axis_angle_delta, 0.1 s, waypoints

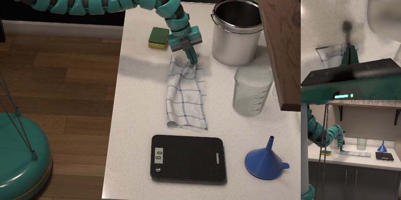R 535 -750 937, 24 -33 -91, 70 -59 39, 2. Camera -555 -1633 2078, 51 51 -70, 73 -68 4

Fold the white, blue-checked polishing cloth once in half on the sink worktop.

position: 0.2 -0.2 -0.1; rotation: 0.77 0.58 0.25 0.3; gripper: 0.2
